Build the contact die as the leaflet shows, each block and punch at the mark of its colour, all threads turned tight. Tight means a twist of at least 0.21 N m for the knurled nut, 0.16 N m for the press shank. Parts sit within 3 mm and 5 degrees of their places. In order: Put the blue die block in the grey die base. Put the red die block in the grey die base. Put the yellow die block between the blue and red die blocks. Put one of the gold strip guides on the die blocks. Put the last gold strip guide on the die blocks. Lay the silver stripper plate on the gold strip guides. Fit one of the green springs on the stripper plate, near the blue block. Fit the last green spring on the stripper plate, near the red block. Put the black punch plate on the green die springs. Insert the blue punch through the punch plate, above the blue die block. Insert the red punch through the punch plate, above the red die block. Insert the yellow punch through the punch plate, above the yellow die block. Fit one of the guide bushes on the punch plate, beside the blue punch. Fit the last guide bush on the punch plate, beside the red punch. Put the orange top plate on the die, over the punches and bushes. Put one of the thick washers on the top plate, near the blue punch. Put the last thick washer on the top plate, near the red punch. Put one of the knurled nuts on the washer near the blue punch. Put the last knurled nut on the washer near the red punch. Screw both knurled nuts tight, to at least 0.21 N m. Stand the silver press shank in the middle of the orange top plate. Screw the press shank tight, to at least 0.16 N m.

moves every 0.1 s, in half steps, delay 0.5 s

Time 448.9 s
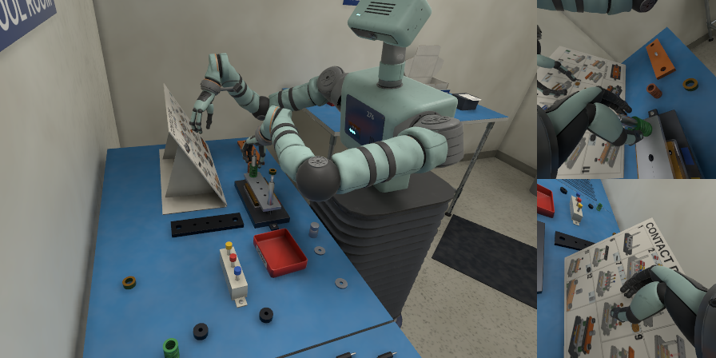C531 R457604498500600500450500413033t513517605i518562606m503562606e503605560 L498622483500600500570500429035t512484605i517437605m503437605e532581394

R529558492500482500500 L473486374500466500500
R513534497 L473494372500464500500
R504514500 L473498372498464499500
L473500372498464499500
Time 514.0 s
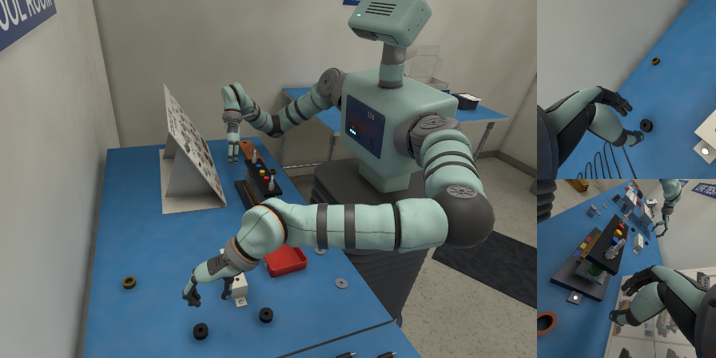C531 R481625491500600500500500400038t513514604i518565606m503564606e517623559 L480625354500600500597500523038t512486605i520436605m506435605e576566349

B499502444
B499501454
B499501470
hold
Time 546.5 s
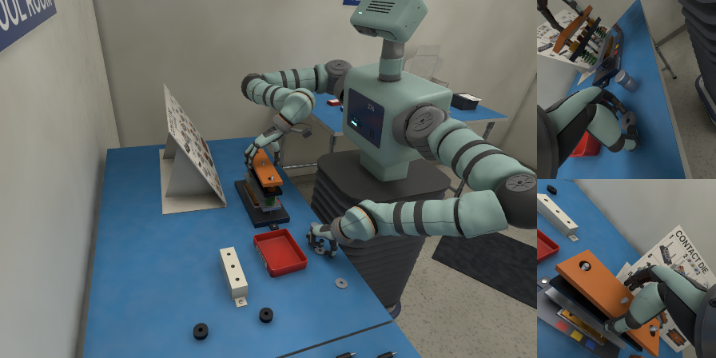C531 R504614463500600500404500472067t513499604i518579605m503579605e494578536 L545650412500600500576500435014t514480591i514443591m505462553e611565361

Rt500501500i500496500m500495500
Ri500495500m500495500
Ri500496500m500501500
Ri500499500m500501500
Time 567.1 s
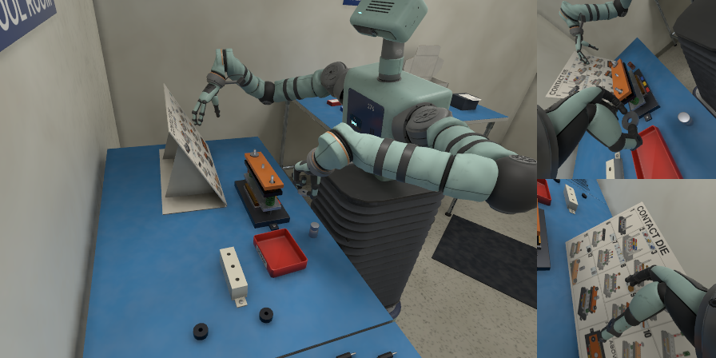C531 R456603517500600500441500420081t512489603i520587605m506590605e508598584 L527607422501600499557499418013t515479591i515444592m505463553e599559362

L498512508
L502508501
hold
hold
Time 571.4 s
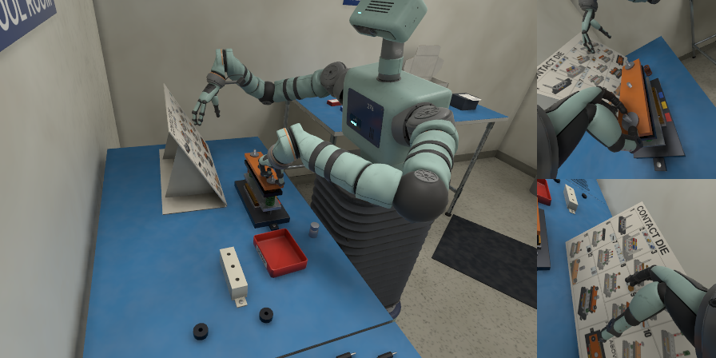C531 R456603517500600500441500420081t512489603i520587605m506590605e508598584 L510617445514598513570500429018t514483591i514441592m505462553e572572370

L503470499
L504456500
L504450502
L502462501
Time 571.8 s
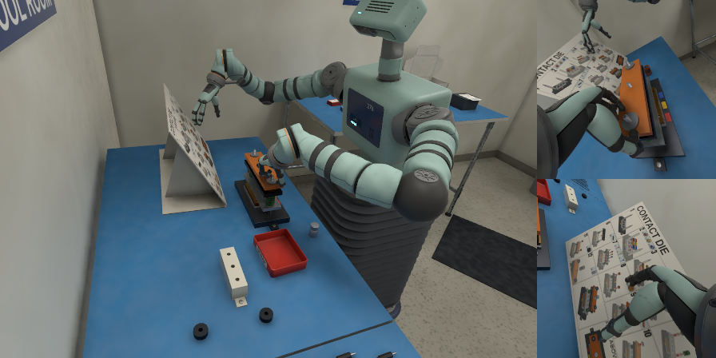C531 R456603517500600500441499420081t512489603i520587605m506590605e508598584 L510617445514598513570500429024t513486591i513435592m505463560e572572370

L500480500
hold
hold
hold
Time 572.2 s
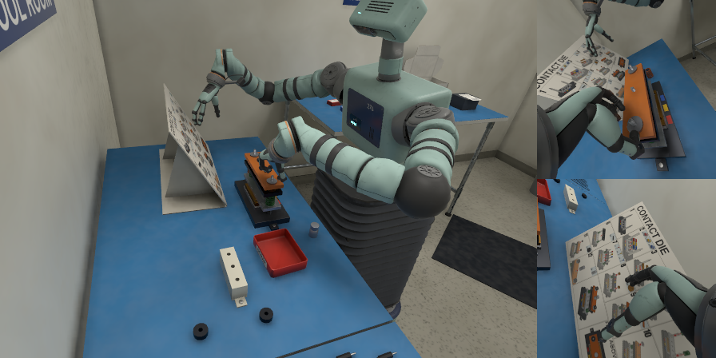C531 R456603517500600500441500420081t512489603i520587605m506590605e508598584 L510611445514598513570500429026t513488591i513434592m505463562e572569370

Li500499501m500500501
Lt501503506i500494508m499499510
Lt501511512i502485513m499489529
Lt501518512i504482511m499463540
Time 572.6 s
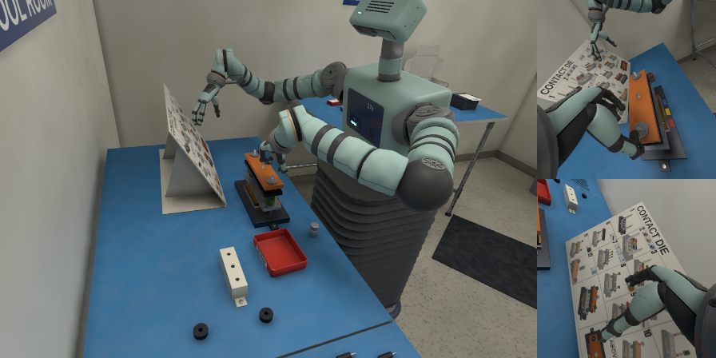C531 R456603517500600500441500420081t512489603i520587605m506590605e508598584 L510606445514598513570500429026t513488591i513434592m505463562e571566370

Lt500518506i506485504m501451531
Lt499512501i503495500m501460514
Lt498506499i503497499m501477501
hold
Lm500496500
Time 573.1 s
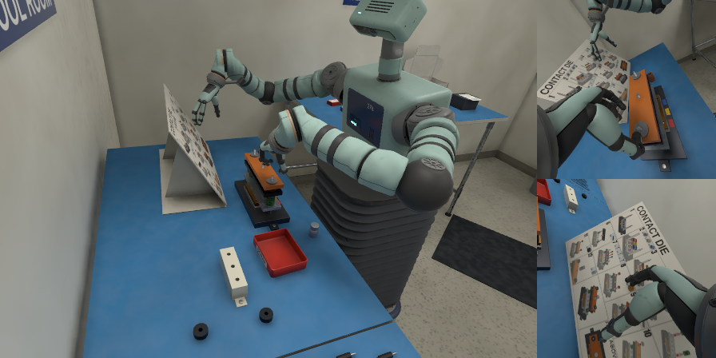C531 R456603517500600500441499420081t512489603i520587605m506590605e508598584 L510606445514598513570500429034t514492597i513427600m504463574e571566370

hold
L502498492t500495501i500505500m500507500
L503498477499500502500t500489501i500511500m500512500
L502496447496500503500t500487501m500512500
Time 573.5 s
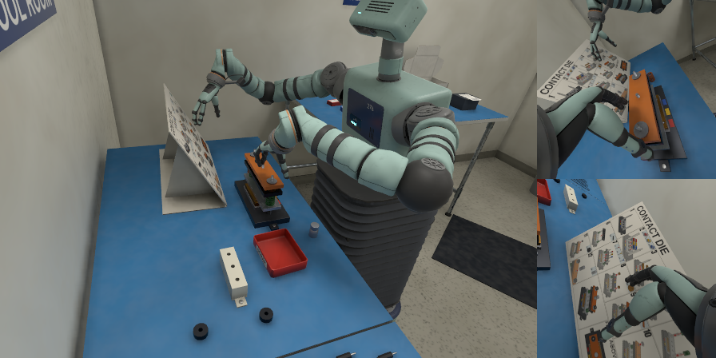C531 R456603517500600500441499420081t512489603i520587605m506590605e508598584 L510606445514598513570500429080t513510603i518415606m505414606e571566370

L502496416496498504500t500487500i501506498m500512500
L501496391495496506500t500488500i501507499m500512500
L499498377493496505500t500496500i500502500m500504500
L499498372493496505500t500495500i500505500m500502500
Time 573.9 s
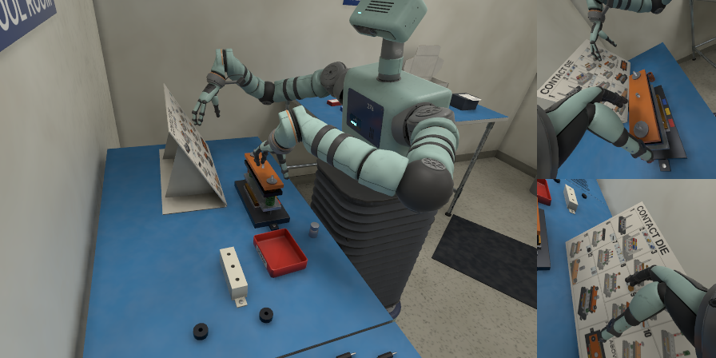C531 R456603517500600500441499420081t512489603i520587605m506590605e508598584 L510606444514598513570500429080t512509604i520415606m505412605e572566370

L498498371493496505500t500498500m500502500
L498508369493496505500t500496500i500505500m500505500e535496493
L500526370492496507500t500499500i500501500m500501500e530504495
L499550372492496507500t500494499i500503500m500503499e515520496
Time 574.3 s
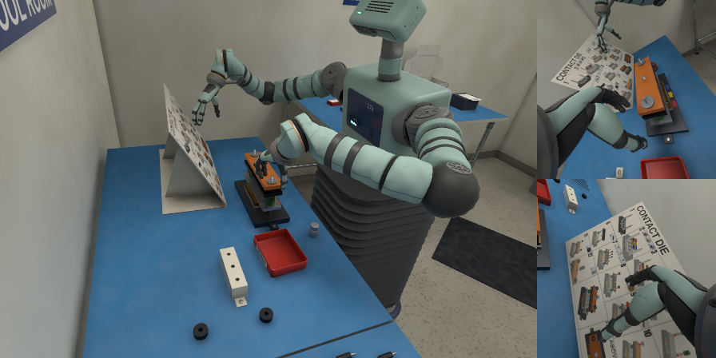C531 R456603517500600499441499420081t512489603i520587605m506590605e508598584 L510606427511599511571500430054t513494604i520426605m505428605e582565365

L499576372493496505500t500501500i500501500m500501500
L498594383493496505500t500496500i500503500m500503500
L499600403493496505500t500501500i500501500m500501500
L499590435t500496500i500502500m500501500
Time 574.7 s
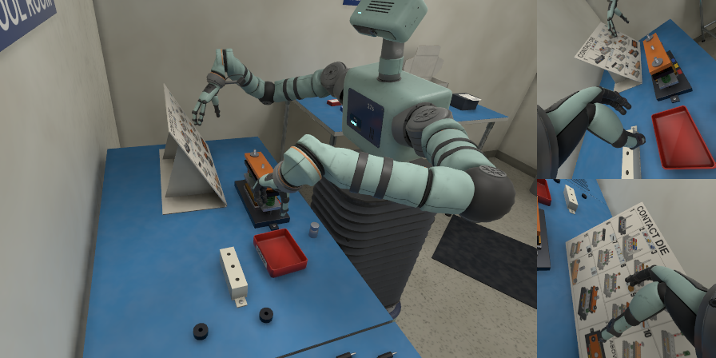C531 R456603517500600500441499420081t512489603i520587605m506590605e508598584 L509607398507600506573500432045t513490605i520431605m505432605e593564363

L501568467t500501500i500501500
L500542491
L500518500497500501500
Li500499500m500499500
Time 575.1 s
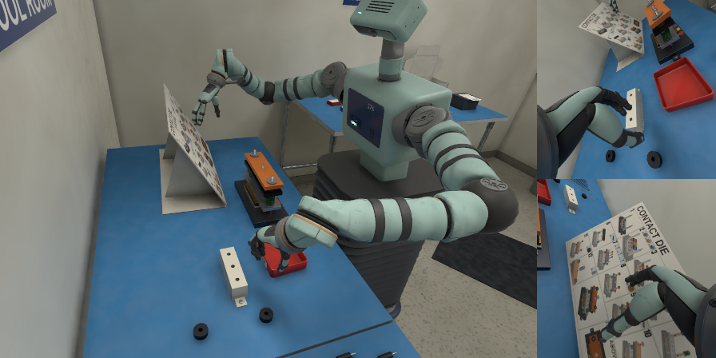C531 R456603517500600500441499420081t512489603i520587605m506590605e508598584 L509623370502600503575500434041t513487604i520433605m505434605e595571362

hold
hold
hold
hold
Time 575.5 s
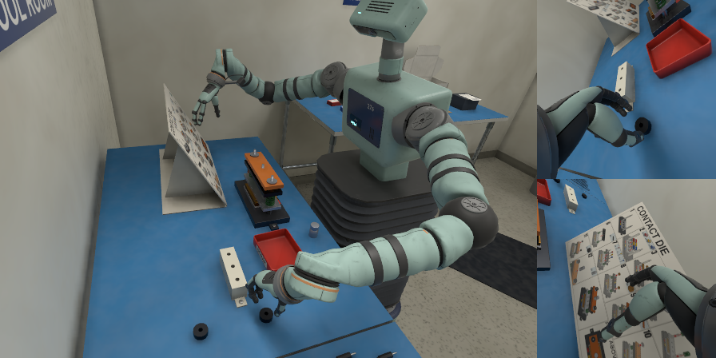C531 R456603517500600500441500420081t512489603i520587605m506590605e508598584 L508638360500600501576500434039t513486604i520435605m505435605e593580363

L500496504
hold
hold
hold
L504504502
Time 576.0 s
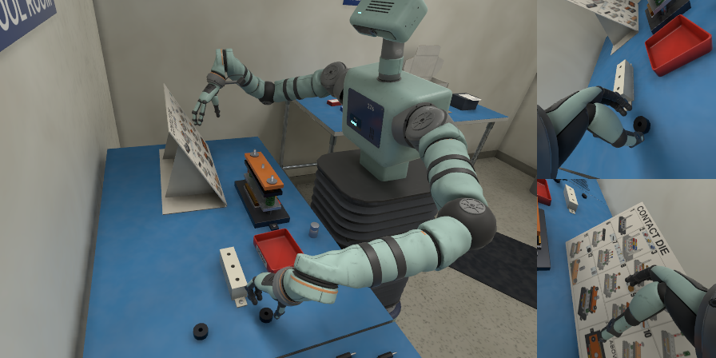C531 R456603517500600500441500420081t512489603i520587605m506590605e508598584 L508639360500600500576500435040t513487604i520434605m505434605e592580363

L504514502
L504524502
L501530503
L501522503
L502508501
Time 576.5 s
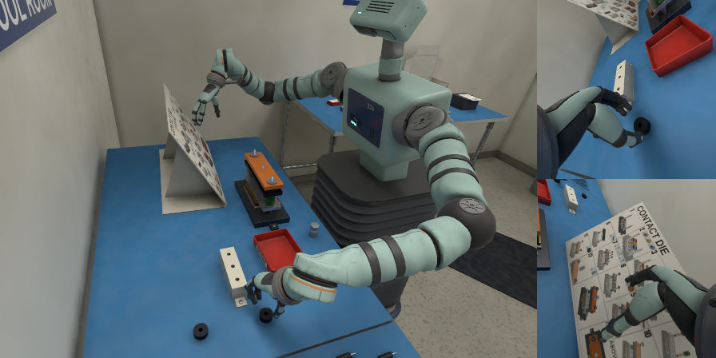C531 R456603517500600500441500420081t512489603i520587605m506590605e508598584 L508639361500600500576500435040t513487604i520434605m505434605e592580364

L504500502
hold
hold
Lt500497500i500503500m500503500
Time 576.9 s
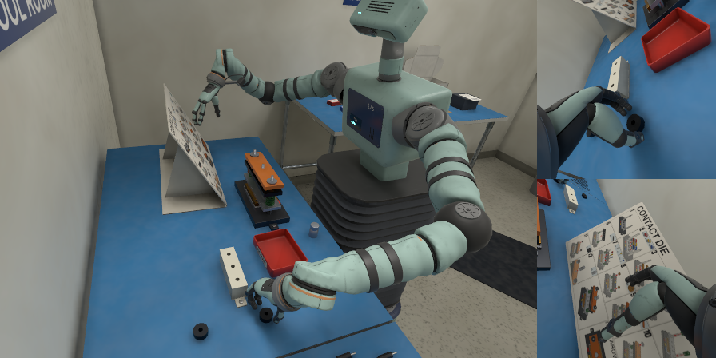C531 R456603517500600500441500420081t512489603i520587605m506590605e508598584 L508645361500600500576500435040t513487604i520434605m505434605e592584364

Lt500495500i500505500m500505500
hold
Lt500496500i500505500m500505500
Lt500496500i500505500m500505500
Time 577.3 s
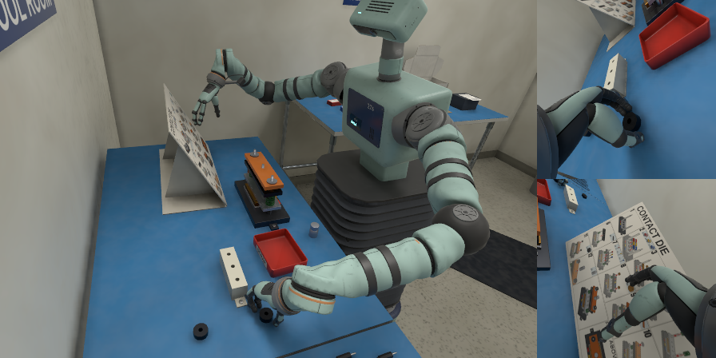C531 R456603517500600500441500420081t512489603i520587605m506590605e508598584 L508646361500600500576500435040t513487604i520434605m505434605e592584364

Lt500496500m500505500
Lt500499500i500505500m500505500
Lt500502500i500505500m501500500
Lt500499500i499500500m500501500
Lt501489498i499501499m500503499
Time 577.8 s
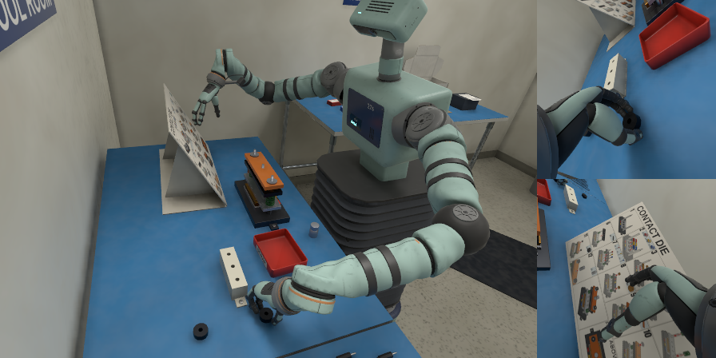C531 R456603517500600500441500420081t512489603i520587605m506590605e508598584 L508646361500600500576500435031t513483604i520439605m505439605e592584364

Lt502482496i499504499m500507498
Lt501486497m500506498
Lt501487496i500507498m500507497
hold
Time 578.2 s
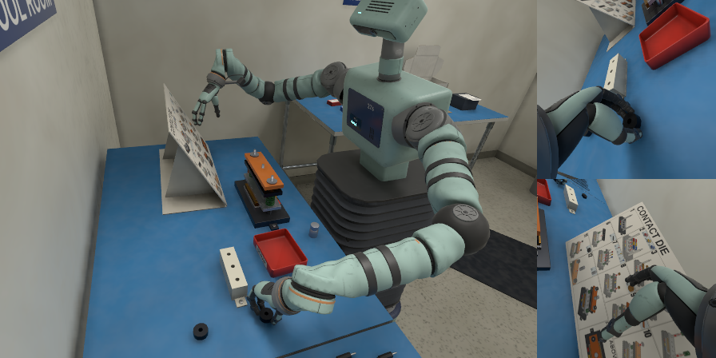C531 R456603517500600500441500420081t512489603i520587605m506590605e508598584 L508646361500600500576500435025t513482605i520444605m505443605e592584364

Li499507498
hold
hold
L502482505
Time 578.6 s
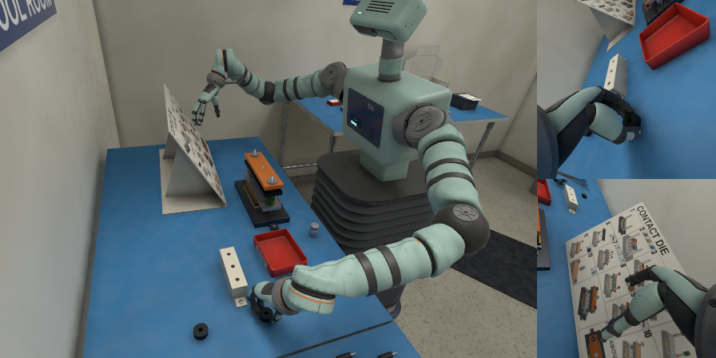C531 R456603517500600500441500420081t512489603i520587605m506590605e508598584 L508646361500600500576500435022t513479604i520443606m505443605e592584364

L500466513
L498440539e508462493
L495414569e511448492
L493396599500502500500t500485496i499507498m499507497e505444494
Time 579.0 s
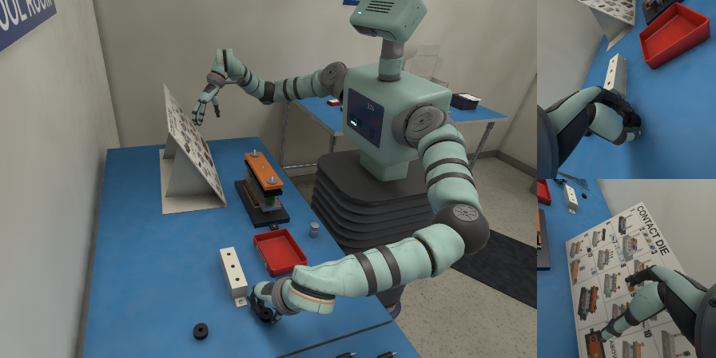C531 R456603517500600500441500420081t512489603i520587605m506590605e508598584 L508646361500600500576500435022t513479604i520444605m506444605e592584364

L491390621t501483495i499508498m499508497e496446498
L490390631502504501500t501481495i499509498m500509497
L488390635502504501500m500509497
L491410634i499510497
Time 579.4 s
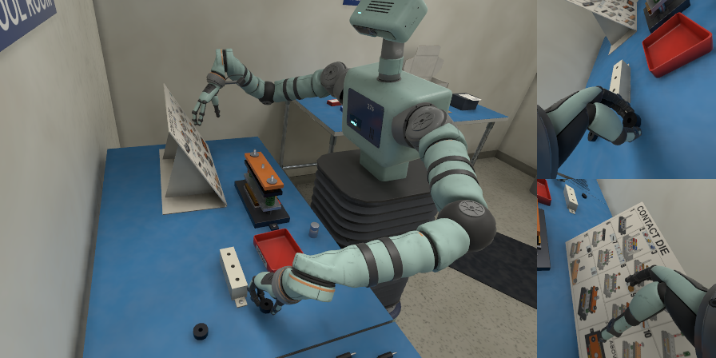C531 R456603517500600500441500420081t512489603i520587605m506590605e508598584 L508640365500600500576500435022t513479604i520444605m506444605e593580363

L489432633503502499500m499510496
L489460633503504499500
L491480634502504501500
L491492634502504501500
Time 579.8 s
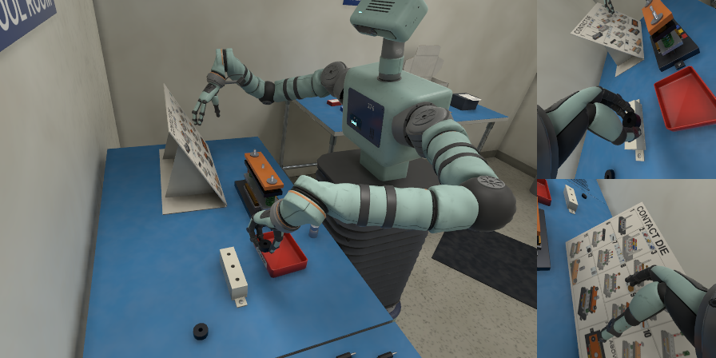C531 R456603517500600500441500420081t512489603i520587605m506590605e508597584 L506617389500600499575500433022t513478604i520444605m505444605e594567362

L490496631
L490496631502502501500
L492496632500504500500e411490561
L492498632e409492575
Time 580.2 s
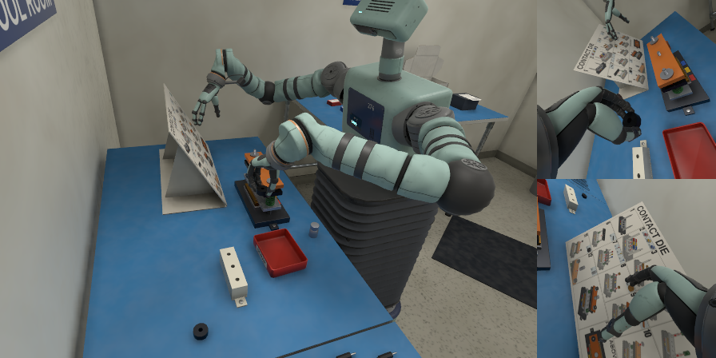C531 R456603517500600500441500420081t512489603i520587605m506590605e508597584 L503603418500600499573499432021t513479604i520444605m505444605e583563366

L491496630502502501500e418498579
L492496614502502501500
L494498591501502503500
L498506557
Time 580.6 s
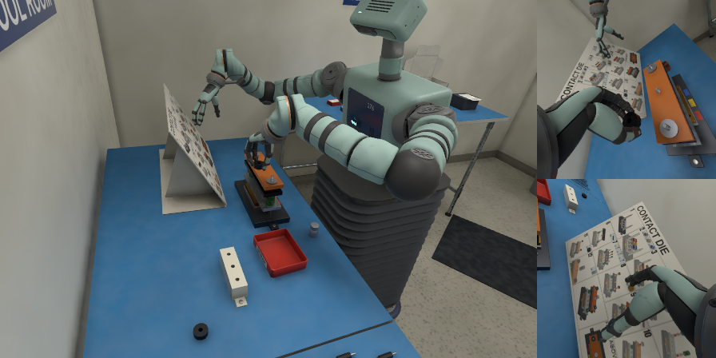C531 R456603517500600500441500420081t512489603i520587605m506590605e508597584 L500602447500600500572500431021t513479604i520444605m504445605e564563375

L499510529
L500508509
L501504498
hold
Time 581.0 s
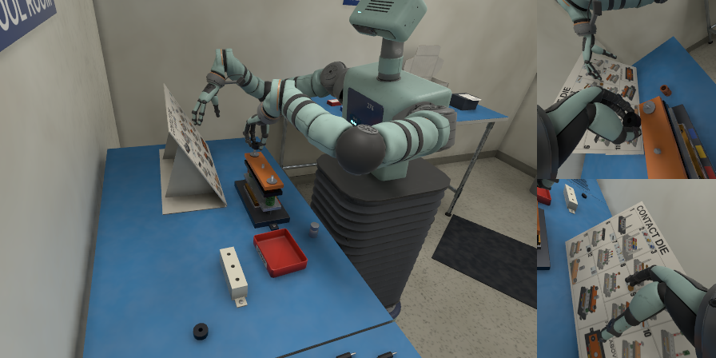C531 R456603517500600500441500420081t512489603i520587605m506590605e508597584 L498602475501600499570499429021t513479604i520444605m504445605e546560391

L503498499
hold
hold
hold
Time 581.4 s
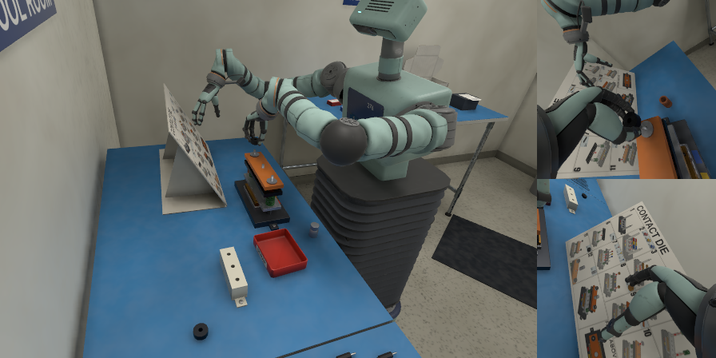C531 R456603517500600500441499420081t512489603i520587605m506590605e508597584 L497604483500600500570500429021t513479604i520444605m504445605e542561398

hold
L504496497t501481494i498510497m501509497
L504498496
hold
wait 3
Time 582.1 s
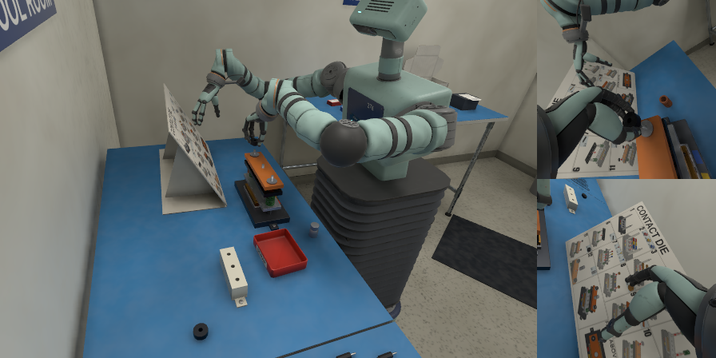C531 R456603517500600500441499420081t512489603i520587605m506590605e508597584 L497605483500600500570500429021t513479604i520444605m504445605e542562398

L504498497
L504504497503500499500
L505510498
L504512497
L503514499
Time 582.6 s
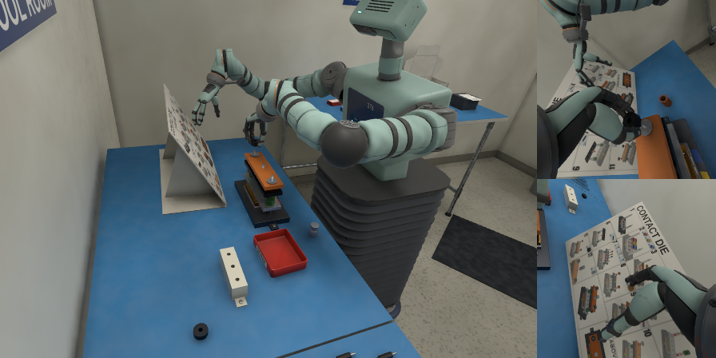C531 R456603517500600500441499420081t512489603i520587605m506590605e508597584 L497605483500600500570500429021t512479604i520444605m506444605e542562397

L503510499
L503504499
hold
hold
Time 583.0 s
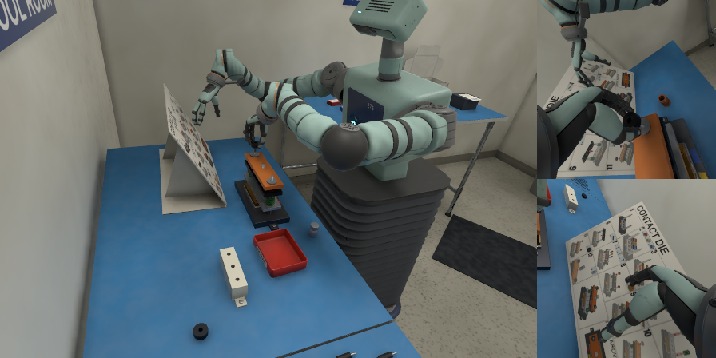C531 R456603517500600500441499420081t512489603i520587605m506590605e508597584 L498607482500600501570500429021t512479604i520444605m506444605e542563397

hold
L503502499
L503508499
L503508499
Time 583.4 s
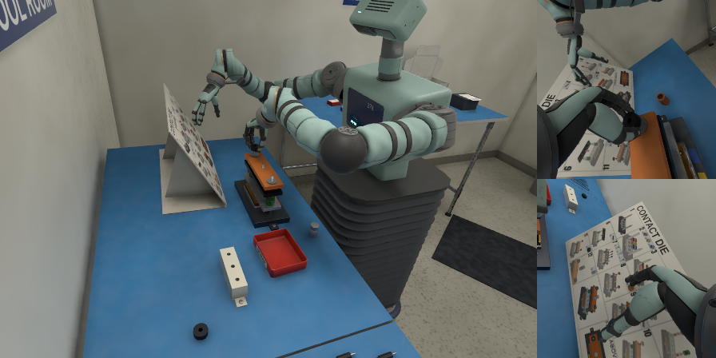C531 R456603517500600500441499420081t512489603i520587605m506590605e508597584 L497609482500600501570500429021t512479604i520444605m506444605e542565397

L503504499t502485496i499507498m499507498
Lt501495499i500503499m500502499
L504498500t500501500i500499500m500499500
Lt500501500i500499500m500499500
Lt500501500i500498500m500498500
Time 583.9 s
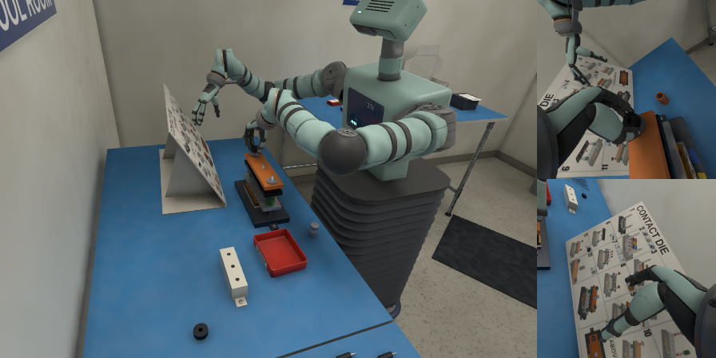C531 R456603517500600500441499420081t512489603i520587605m506590605e508597584 L497611482500600501570500429021t512479604i520444605m506444605e542566397

Lt500502500i500498500m500498500
Lt500505500i500494500m500494500
Lt500505500m500494500
hold
Lt501501500i500498500
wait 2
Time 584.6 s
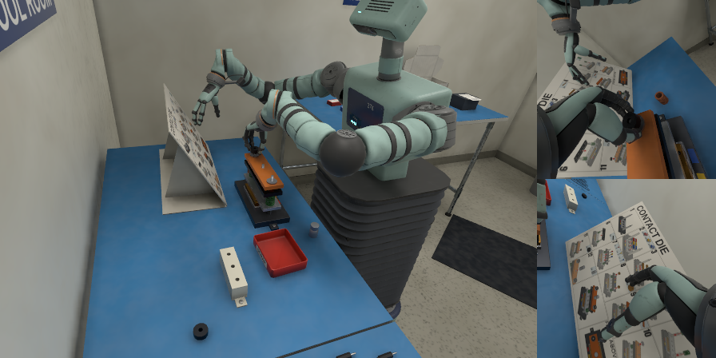C531 R456603517500600500441499420081t512489603i520587605m506590605e508597584 L498611483500600501570500429027t512481604i520442605m506441605e542567397

hold
R514492489500496500500t500505501i500495500m500494500 L501484494t500502500i500498500m500499500
R530488475500490500500t500511501i500490500m500489500 L501468485500498500500
R556488454500480500500t500513501i500490500m500488500 L497458461500492500500
R579494437500472500500t500513500m500488500 L493456434500484500500
R593496421500466500500t500512500i500493499m500488500e486510466 L487468402500476500500
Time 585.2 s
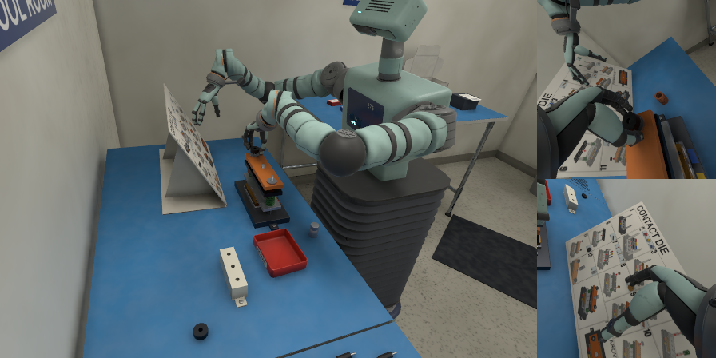C531 R456603517500600500441499420081t512489603i520587605m506590605e508597584 L498611483500600501570500429037t513485604i520436605m506435605e542567397

R601496414500464500500t500510500i500490500m500489500e481512453 L484486380500470500500
R604498413501462498500t501510500i500495500m500496500e480508447 L481496372500468500500
R599496418501464498500t500501500i500499500m500499500e480504441 L480496371498468499500
R584496430500470500500t500499500i500499500m500499500e483504445 L480496371498468499500
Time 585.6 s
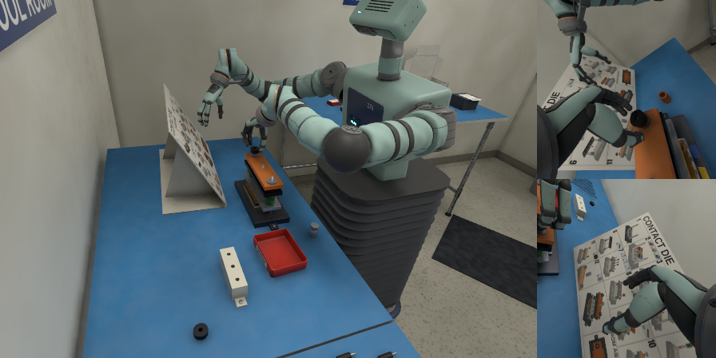C531 R462602512500600499447499415067t512499605i520577606m506580605e507597584 L497606479500600501572500431040t513487604i520434605m506435605e544563394

R566498448498476499500t501513498i500491499m500491498e488506453 L481498372497468501500
R540506469498484499500t500501500i500498500m500498500e497514470 L481498372497468501500
R518512487t500508499i500496499m500496499e503518486 L481498372498468499500
R505508498t499494501i500502500m500503501e504514496 L480496371500468500500
